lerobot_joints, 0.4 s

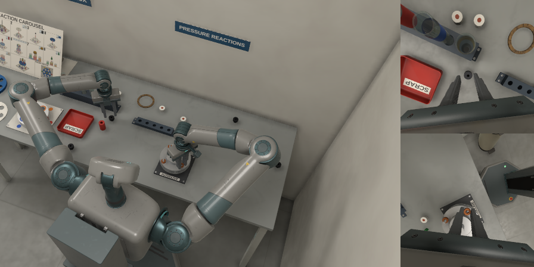R joints 118 25 -106 129 -72 71 34, 424 -61 125, 0 1 -100, -90 44 0, 20. L joints 110 66 -114 110 96 -82 84, 537 418 54, 0 0 -100, 66 -75 0, 40. Torso joints 585. Base. Camera -333 -439 1623, 52 21 -83, 46 -89 6
{"right_j1.pos": 117.9, "right_j2.pos": 24.6, "right_j3.pos": -106.3, "right_j4.pos": 128.7, "right_j5.pos": -72.5, "right_j6.pos": 71.1, "right_j7.pos": 34.0, "right_grip.pos": 16, "left_j1.pos": 110.3, "left_j2.pos": 65.8, "left_j3.pos": -114.2, "left_j4.pos": 110.4, "left_j5.pos": 95.7, "left_j6.pos": -81.9, "left_j7.pos": 83.9, "left_grip.pos": 31, "t1.pos": 585.0, "forward.pos": 0.0, "left.pos": 0.0, "turn_left.pos": 0.0}

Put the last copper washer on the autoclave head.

{"right_j1.pos": 117.8, "right_j2.pos": 24.5, "right_j3.pos": -106.3, "right_j4.pos": 128.5, "right_j5.pos": -72.6, "right_j6.pos": 71.1, "right_j7.pos": 33.9, "right_grip.pos": 9, "left_j1.pos": 110.4, "left_j2.pos": 65.8, "left_j3.pos": -114.1, "left_j4.pos": 110.5, "left_j5.pos": 95.7, "left_j6.pos": -81.9, "left_j7.pos": 84.1, "left_grip.pos": 31, "t1.pos": 585.0, "forward.pos": 0.0, "left.pos": -0.1, "turn_left.pos": 0.0}
